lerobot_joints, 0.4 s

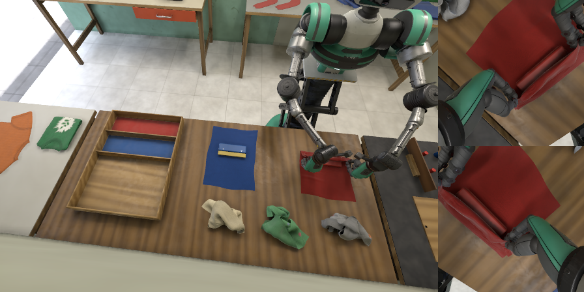R joints 61 15 -62 54 63 -91 24, 495 -92 38, -72 -4 -69, 68 16 -72, 0, tips 15 41 124, 24 51 126, 5 50 125, -13 47 121, -27 49 110. L joints 71 18 -82 52 81 -83 25, 502 100 41, -72 3 -70, -68 16 71, 0, tips 16 -32 123, 21 -45 124, 6 -43 123, -13 -47 122, -28 -49 109. Torso joints 312. Base. Camera 976 -518 962, -47 -5 -88, -12 99 1
{"right_j1.pos": 61.3, "right_j2.pos": 15.0, "right_j3.pos": -62.4, "right_j4.pos": 53.8, "right_j5.pos": 63.2, "right_j6.pos": -91.2, "right_j7.pos": 24.2, "right_grip.pos": 0, "right_thumb_x.pos": 15.3, "right_thumb_y.pos": 40.9, "right_thumb_z.pos": 124.5, "right_index_x.pos": 23.7, "right_index_y.pos": 51.5, "right_index_z.pos": 126.1, "right_middle_x.pos": 5.0, "right_middle_y.pos": 50.2, "right_middle_z.pos": 125.1, "right_ring_x.pos": -12.8, "right_ring_y.pos": 46.8, "right_ring_z.pos": 121.2, "right_little_x.pos": -27.1, "right_little_y.pos": 49.3, "right_little_z.pos": 109.5, "left_j1.pos": 70.8, "left_j2.pos": 18.1, "left_j3.pos": -81.5, "left_j4.pos": 52.4, "left_j5.pos": 80.9, "left_j6.pos": -83.4, "left_j7.pos": 25.4, "left_grip.pos": 0, "left_thumb_x.pos": 15.9, "left_thumb_y.pos": -32.3, "left_thumb_z.pos": 122.6, "left_index_x.pos": 20.8, "left_index_y.pos": -44.7, "left_index_z.pos": 123.7, "left_middle_x.pos": 6.5, "left_middle_y.pos": -43.0, "left_middle_z.pos": 122.9, "left_ring_x.pos": -12.7, "left_ring_y.pos": -46.8, "left_ring_z.pos": 121.9, "left_little_x.pos": -27.7, "left_little_y.pos": -48.7, "left_little_z.pos": 109.1, "t1.pos": 312.0, "forward.pos": 0.0, "left.pos": 0.0, "turn_left.pos": 0.0}

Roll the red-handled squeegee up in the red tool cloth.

{"right_j1.pos": 60.7, "right_j2.pos": 16.2, "right_j3.pos": -62.3, "right_j4.pos": 56.3, "right_j5.pos": 62.7, "right_j6.pos": -90.5, "right_j7.pos": 25.2, "right_grip.pos": 0, "right_thumb_x.pos": 17.3, "right_thumb_y.pos": 58.9, "right_thumb_z.pos": 116.5, "right_index_x.pos": 19.7, "right_index_y.pos": 41.5, "right_index_z.pos": 122.1, "right_middle_x.pos": 3.9, "right_middle_y.pos": 50.2, "right_middle_z.pos": 123.1, "right_ring_x.pos": -12.8, "right_ring_y.pos": 52.8, "right_ring_z.pos": 122.2, "right_little_x.pos": -29.1, "right_little_y.pos": 54.3, "right_little_z.pos": 110.5, "left_j1.pos": 70.5, "left_j2.pos": 19.6, "left_j3.pos": -81.3, "left_j4.pos": 55.0, "left_j5.pos": 80.3, "left_j6.pos": -82.1, "left_j7.pos": 26.3, "left_grip.pos": 0, "left_thumb_x.pos": 16.9, "left_thumb_y.pos": -49.3, "left_thumb_z.pos": 117.6, "left_index_x.pos": 19.8, "left_index_y.pos": -39.7, "left_index_z.pos": 120.7, "left_middle_x.pos": 4.5, "left_middle_y.pos": -46.0, "left_middle_z.pos": 122.9, "left_ring_x.pos": -12.7, "left_ring_y.pos": -52.8, "left_ring_z.pos": 122.9, "left_little_x.pos": -29.7, "left_little_y.pos": -54.7, "left_little_z.pos": 110.1, "t1.pos": 312.0, "forward.pos": 0.0, "left.pos": 0.1, "turn_left.pos": 0.0}
